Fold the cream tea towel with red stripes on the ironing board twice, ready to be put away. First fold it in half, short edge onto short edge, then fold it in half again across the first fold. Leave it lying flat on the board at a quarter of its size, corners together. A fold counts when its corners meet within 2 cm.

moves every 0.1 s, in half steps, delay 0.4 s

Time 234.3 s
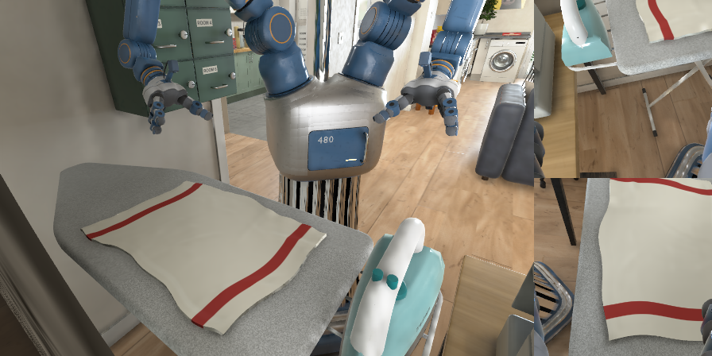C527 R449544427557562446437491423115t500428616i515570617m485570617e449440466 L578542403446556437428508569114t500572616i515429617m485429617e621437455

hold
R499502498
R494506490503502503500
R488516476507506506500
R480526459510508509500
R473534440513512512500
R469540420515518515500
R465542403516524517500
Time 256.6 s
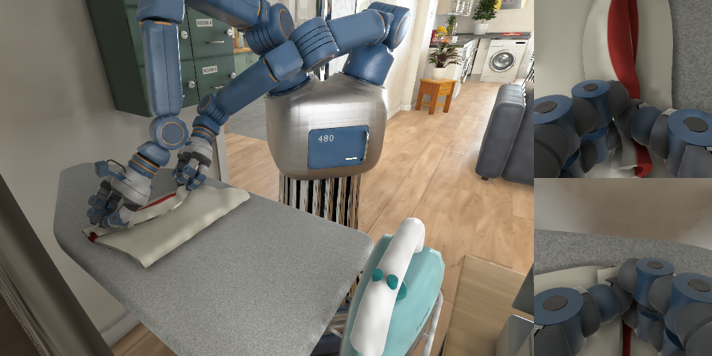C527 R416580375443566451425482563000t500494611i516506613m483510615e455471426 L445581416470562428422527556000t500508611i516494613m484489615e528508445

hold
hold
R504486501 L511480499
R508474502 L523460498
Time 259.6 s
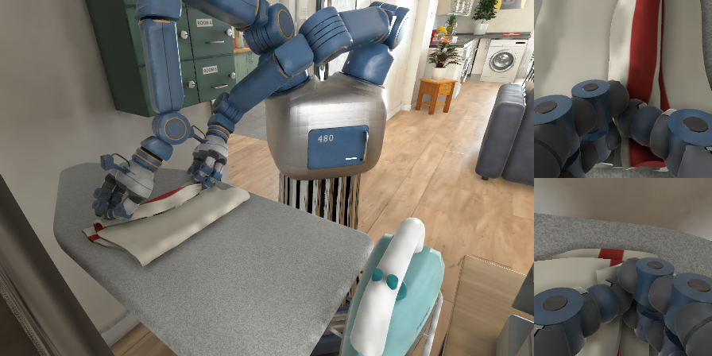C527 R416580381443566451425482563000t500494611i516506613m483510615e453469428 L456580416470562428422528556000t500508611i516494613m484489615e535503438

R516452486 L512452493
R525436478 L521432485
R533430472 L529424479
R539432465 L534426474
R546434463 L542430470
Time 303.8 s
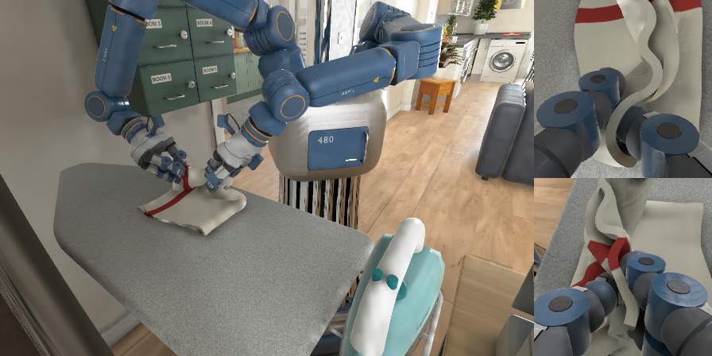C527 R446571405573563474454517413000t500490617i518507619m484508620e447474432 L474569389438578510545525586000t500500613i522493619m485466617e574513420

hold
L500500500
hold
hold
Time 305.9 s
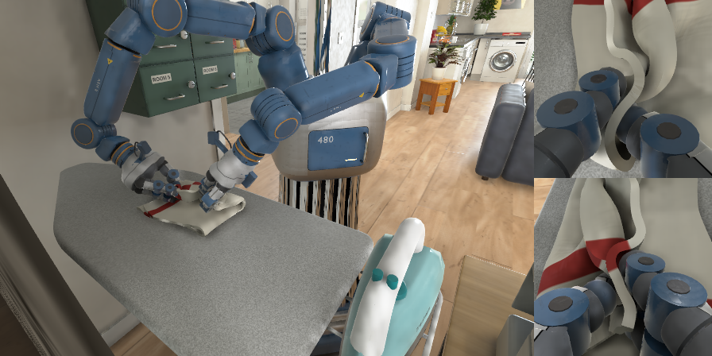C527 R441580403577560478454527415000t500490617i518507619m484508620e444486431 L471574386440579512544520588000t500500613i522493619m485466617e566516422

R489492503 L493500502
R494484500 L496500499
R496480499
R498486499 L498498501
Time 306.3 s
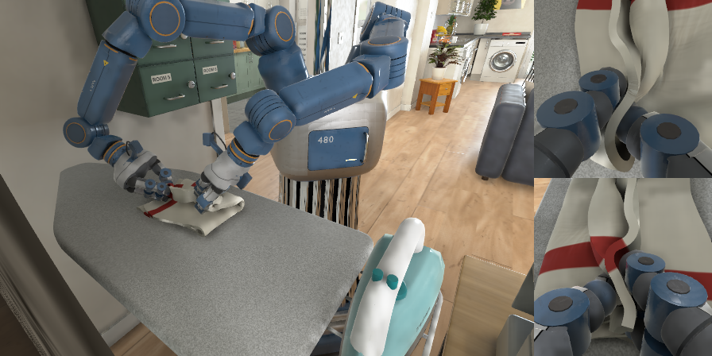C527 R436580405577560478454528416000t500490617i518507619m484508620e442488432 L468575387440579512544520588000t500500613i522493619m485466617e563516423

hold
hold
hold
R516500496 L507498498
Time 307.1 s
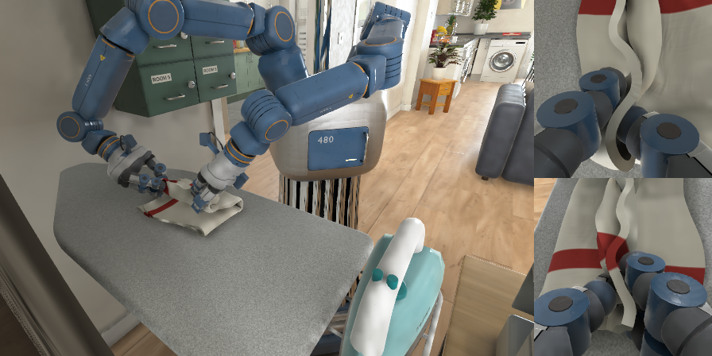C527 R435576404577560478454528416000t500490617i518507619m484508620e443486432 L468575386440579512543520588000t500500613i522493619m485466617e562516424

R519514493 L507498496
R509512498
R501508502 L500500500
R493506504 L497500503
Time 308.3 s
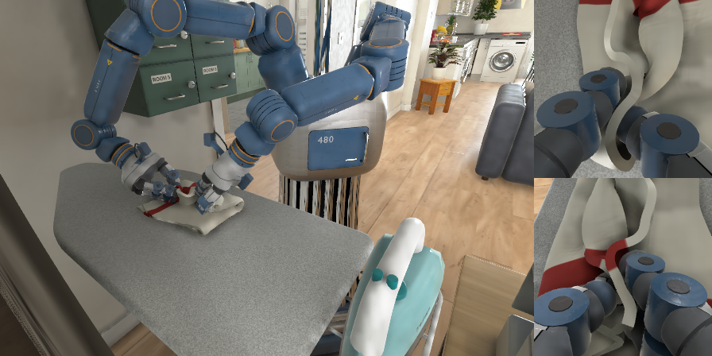C527 R441580403577560478454528415000t500490617i518507619m484508620e443486431 L470574385440579512543520588000t500500613i522493619m485466617e564517423

L500498500
R499498502
R498492501 L498498501
R494486500 L495500503
R484482499 L491502504
R475482499 L486504506
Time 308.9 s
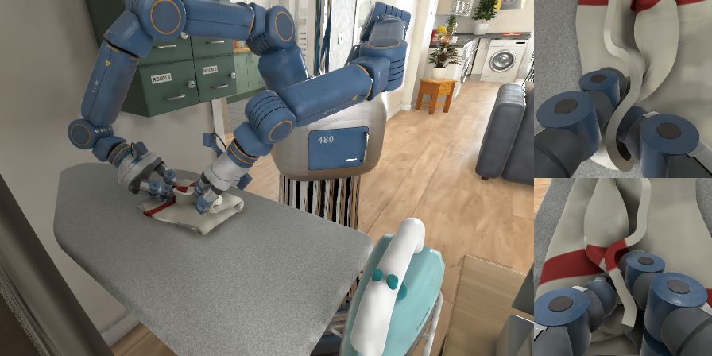C527 R440580404577560478454528415000t500490617i518507619m484508620e443487431 L469575386440579512543520588000t500500613i522493619m485466617e563517423

R471488500 L484508506
R473494501 L484508506
R479498500 L488508507
R487500501 L493506504
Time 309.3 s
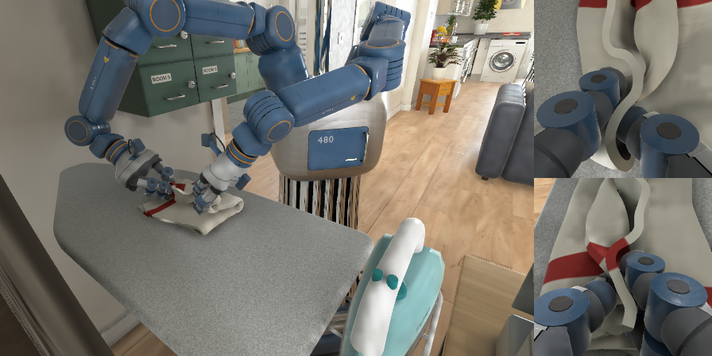C527 R437577403577561478454528415000t500490617i518507619m484508620e443486432 L468575386440579512544520588000t500500613i522493619m485466617e561517424

R494502500
hold
L500500500
hold
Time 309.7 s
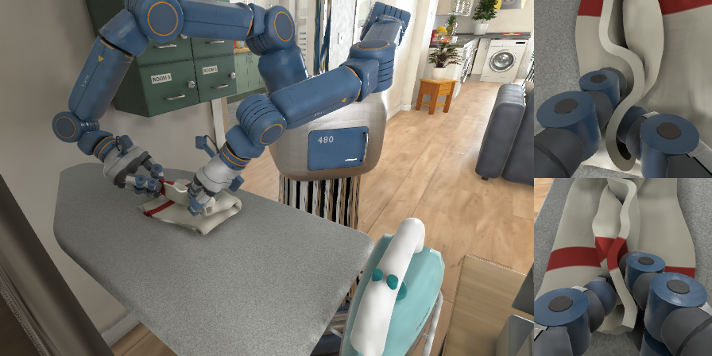C527 R432576403577560478454528415000t500490617i518507619m484508620e441488433 L465577387440579512543520588000t500500613i522493619m485466617e558518426

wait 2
R497500497 L500504500
R494504492 L501508502
R494506492 L501508502
R495506495 L501508502
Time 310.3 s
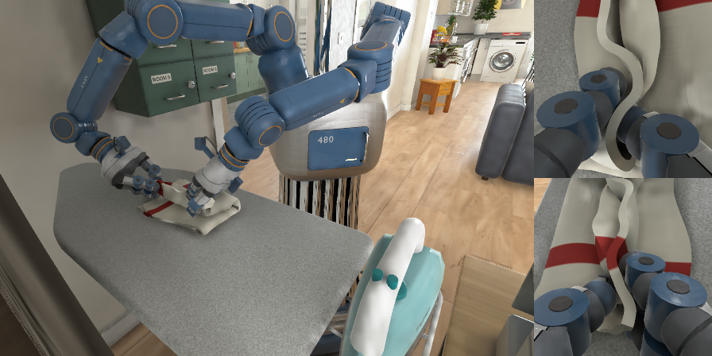C527 R431577403577560478454528415000t500490617i518507619m484508620e441489433 L464577387440579512543520588000t500500613i522493619m485466617e558518426

R499504498
hold
R500500500
hold
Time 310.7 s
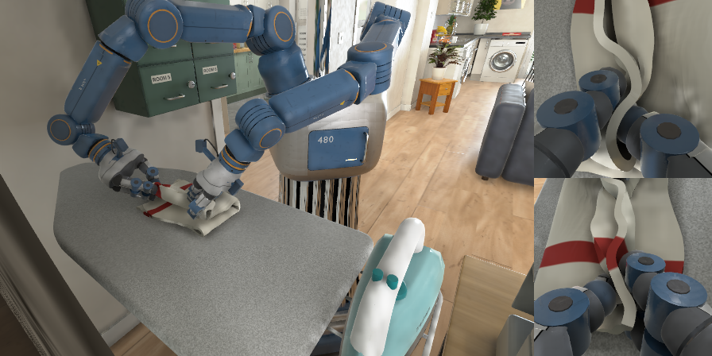C527 R430578402577560479454528415000t500490617i518507619m484508620e441491433 L465579387439579512543520588000t500500613i522493619m485466617e558519426

R498500499
R497500495
R496500491 L502500501
R498498493
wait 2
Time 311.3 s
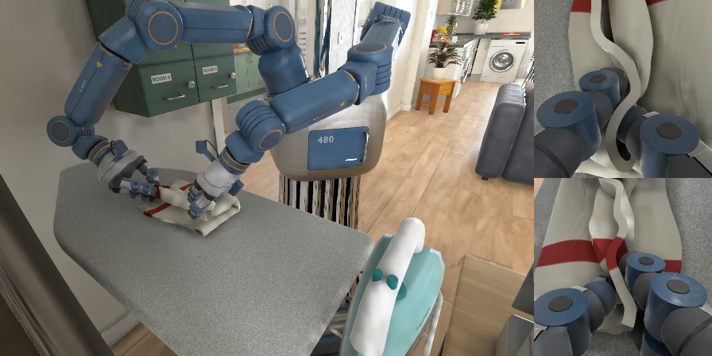C527 R430578401577560478454528415000t500490617i518507619m484508620e441492433 L465579388440579512543520588000t500500613i522493619m485466617e558519426

hold
hold
Rt500511492i497494497m501492496 Lt500496496i493509495
Rt500495499i497509501m501507500 Lt500511502i493493500
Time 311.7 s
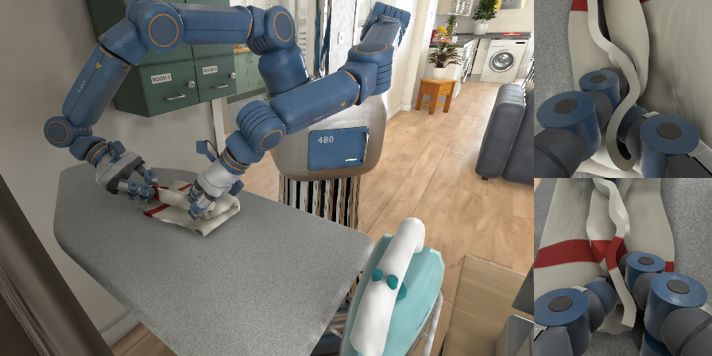C527 R430578400577560478454528415000t500490617i518507619m484508620e441493433 L465579387440579512543520588000t500500613i522493619m485466617e558519426

Rt500479500i497522500m501521499 Lt500527504i493477500m500501501
Rt500478500i497525499m502524499 Lt500532503i493473499
Rt500481499i498522498m501522498 Lt500530500i495474498
Rt500488499i499514499 Lt500517499i499486499
Ri500508499 Lt500508499i500492499
Lt500502500i500497500
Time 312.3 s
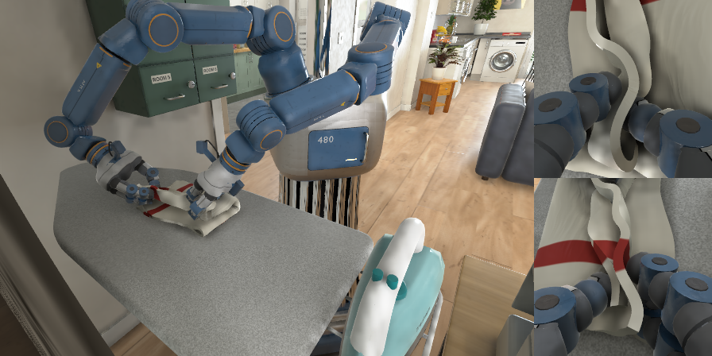C527 R430578400577560478454528415020t500477617i516519619m484520619e441493433 L465579387440579512543520588023t500519617i516481619m485466617e558519426

Rm500501500
Ri500501500 Li500499500
R500496500 L500496500
R499490498 L499488498
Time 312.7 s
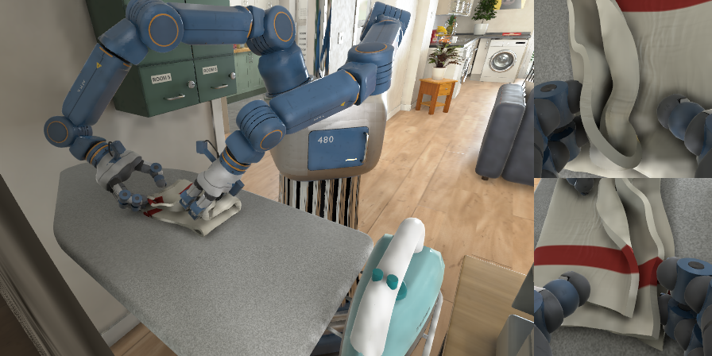C527 R429578400577560478454528415045t500465616i515533618m485533618e441493433 L465579387440579512543520588045t500535616i515467617m485466618e558519426

R494478498 L499476496
R492464500 L502466494
R490452506 L509452492
R486442513 L517442490
R482440526 L530440490
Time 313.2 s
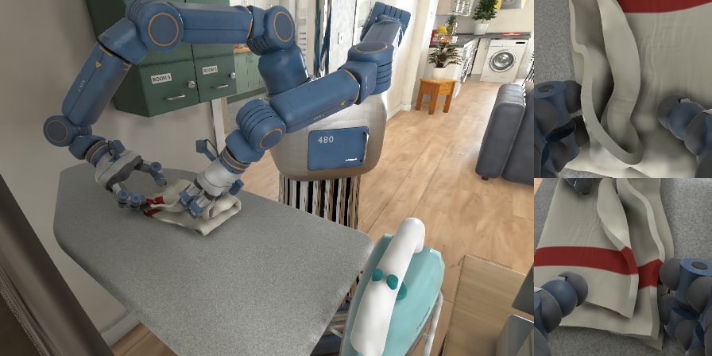C527 R429577400577560478454528415046t500465616i515533618m485533618e441491433 L465578387440579512544520588046t500535616i515466617m485467618e558518426

R479446536 L538446490e549476481
R479458536 L540456493
R481470532 L537468494
R487482523 L524484494
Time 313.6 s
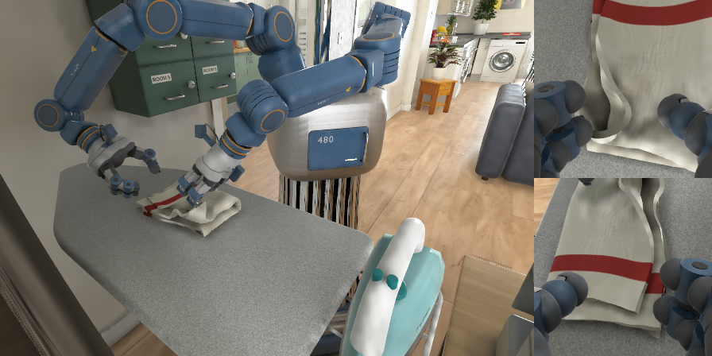C527 R426566401577560478454528415046t500465616i515533618m485533618e441483435 L467567385439579512543520588046t500535616i515466617m485467618e564511422

L509494496
hold
hold
R511508499 L478508483495492503500
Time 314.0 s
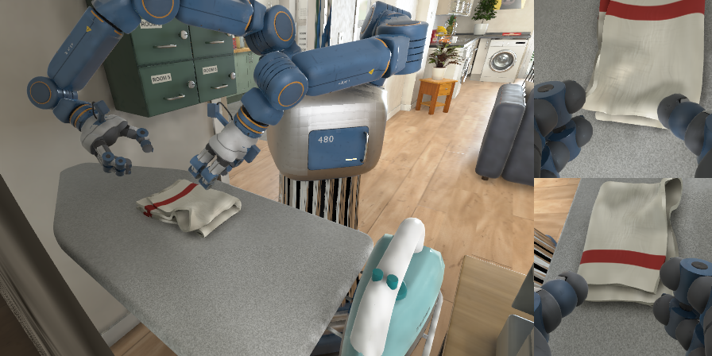C527 R422557409577561478454528416046t500465616i515533618m485533618e440478438 L476558383440579512543520588046t500535616i515466617m485467618e573508419

R523518498 L458520465488482505500
R537530494e506496493 L444532461482478505500
R546538492 L443540461479476507500
R552540492 L449550469479474507500
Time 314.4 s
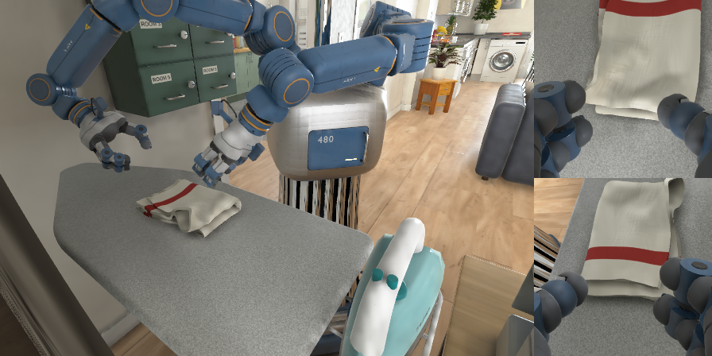C527 R422557409577560478454528416046t500465616i515533618m485533618e440478438 L476558383439579512543520588046t500535616i515466617m485467618e571508420

R553538490 L457554475479474507500
R549534489 L471550485482480505500
R544530490 L485542494487486502500
R540524491 L500526494493492502500
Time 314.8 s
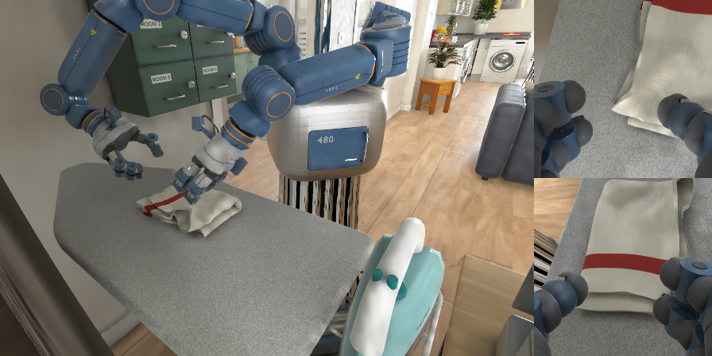C527 R431564408577560478454528416046t500465616i515533618m485533618e442477436 L464566374436576491527533591046t500535616i515466617m485467618e560512424

R534518491 L509514490
R529514492 L516506488
R527512493 L517502490
R520512495 L517500492e518506495
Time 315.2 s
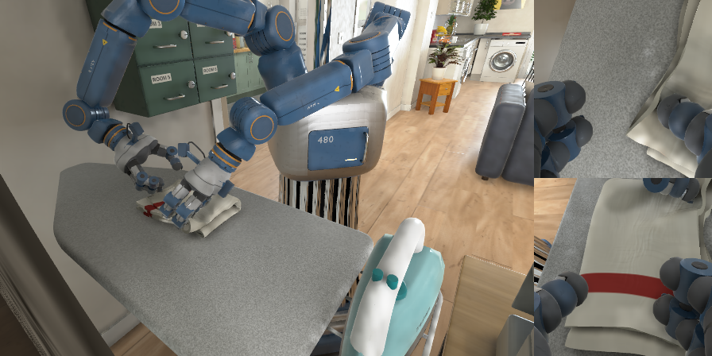C527 R441572406577560478454528415046t500465616i515533618m485533618e445478432 L459576371436573475514543589046t500535616i515466617m485467618e556515426

R513510498 L514502496
R504508499 L507502498
R496506501
R484504504 L500500500
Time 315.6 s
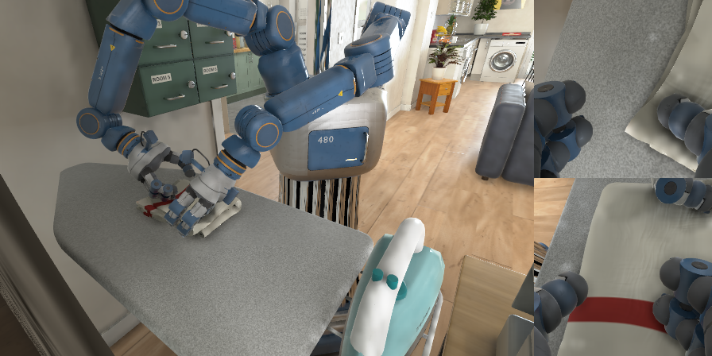C527 R447575404577560478454528415046t500465616i515533618m485533618e447478430 L462577369436572474513544589046t500535616i515466617m485467618e559516425

R477502506
R471500506
R469498508
R469498506m499501500
